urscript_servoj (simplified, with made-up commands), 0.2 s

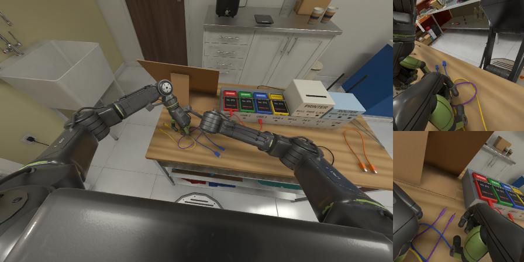R joints 52 16 -76 104 18 -96 101, 469 2 63, 5 18 -98, 92 -38 -2, 9, tips 17 29 107, 18 64 108, 7 43 75, -10 40 66, -21 39 59. L joints 58 32 -68 77 100 -89 -74, 429 136 49, -16 12 -98, 45 89 3, 9, tips 18 -29 107, 18 -64 108, 6 -43 74, -10 -40 66, -21 -39 60. Torso joints 468. Base. Head 7 57. Camera 94 10 603, 54 7 -84, 12 -99 0
right: servoj([0.9139, 0.2878, -1.3302, 1.8128, 0.3117, -1.6839, 1.7599])
right: rq_move(230)
right: set_thumb([0.017, 0.029, 0.107])
right: set_index([0.018, 0.064, 0.108])
right: set_middle([0.007, 0.043, 0.075])
right: set_ring([-0.010, 0.040, 0.066])
right: set_little([-0.021, 0.039, 0.059])
left: servoj([1.0153, 0.5606, -1.1831, 1.3363, 1.7392, -1.5549, -1.2960])
left: rq_move(231)
left: set_thumb([0.018, -0.029, 0.107])
left: set_index([0.018, -0.064, 0.108])
left: set_middle([0.006, -0.043, 0.074])
left: set_ring([-0.010, -0.040, 0.066])
left: set_little([-0.021, -0.039, 0.060])
set_torso([0.468])
set_base([0.000, 0.000, 0.0000])
set_head([0.1217, 0.9914])

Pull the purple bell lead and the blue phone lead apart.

right: servoj([0.8797, 0.2569, -1.3627, 1.7433, 0.2575, -1.6173, 1.7662])
right: set_index([0.017, 0.064, 0.108])
right: set_middle([0.006, 0.043, 0.075])
left: servoj([0.9973, 0.5147, -1.1885, 1.2514, 1.7398, -1.5671, -1.4098])
left: set_thumb([0.018, -0.029, 0.106])
left: set_middle([0.006, -0.043, 0.075])
left: set_little([-0.021, -0.039, 0.059])
